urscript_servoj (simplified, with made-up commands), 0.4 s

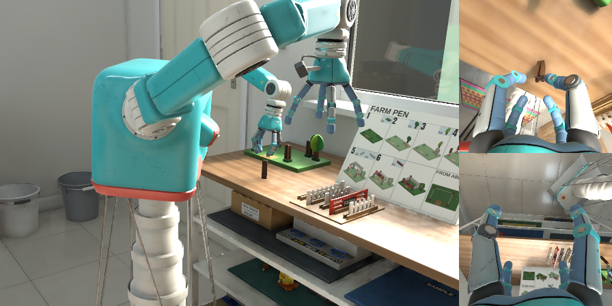R joints 114 78 -80 109 120 -98 -33, 399 -273 337, 0 0 -100, 0 100 0, 126, tips 0 -73 123, 72 0 123, 0 72 123, -72 0 123. L joints 67 94 -74 130 -79 75 74, 308 356 98, -17 -9 -98, 88 43 -19, 43, tips 0 28 124, 28 0 124, 0 -28 123, -28 0 123. Torso joints 356. Base. Camera 239 -1216 524, -3 96 -27, 100 4 2
right: servoj([1.9865, 1.3548, -1.4008, 1.9083, 2.0903, -1.7070, -0.5717])
right: rq_move(0)
right: set_thumb([0.000, -0.073, 0.123])
right: set_index([0.072, 0.000, 0.123])
right: set_middle([0.000, 0.072, 0.123])
right: set_ring([-0.072, 0.000, 0.123])
left: servoj([1.1608, 1.6379, -1.2874, 2.2639, -1.3840, 1.3055, 1.2977])
left: rq_move(168)
left: set_thumb([0.000, 0.028, 0.124])
left: set_index([0.028, 0.000, 0.124])
left: set_middle([0.000, -0.028, 0.123])
left: set_ring([-0.028, 0.000, 0.123])
set_torso([0.356])
set_base([0.000, 0.000, 0.0000])

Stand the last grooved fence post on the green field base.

left: servoj([1.1372, 1.6657, -1.2777, 2.2770, -1.3932, 1.2568, 1.1507])
left: set_index([0.028, 0.000, 0.123])
left: set_middle([0.000, -0.029, 0.123])
set_base([0.000, 0.000, 0.0001])
